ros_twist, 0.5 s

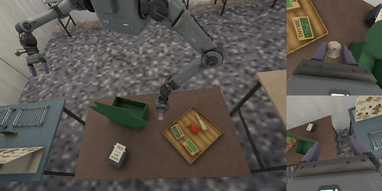R 455 -454 489, 58 39 -71, 45 -89 -13, 94. L 295 321 138, 57 5 -82, 40 -89 22, 51. Base. Camera 656 518 1107, -41 -34 -84, -44 89 -14

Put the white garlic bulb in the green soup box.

right_twist: {linear: {x: 0.000, y: 0.000, z: 0.000}, angular: {x: 0.00, y: 0.00, z: 0.00}}
right_gripper: {position: 0.094}
left_twist: {linear: {x: 0.001, y: -0.243, z: 0.031}, angular: {x: -0.05, y: -0.09, z: -0.42}}
left_gripper: {position: 0.045}
cmd_vel: {linear: {x: 0.000, y: 0.000}, angular: {z: 0.000}}
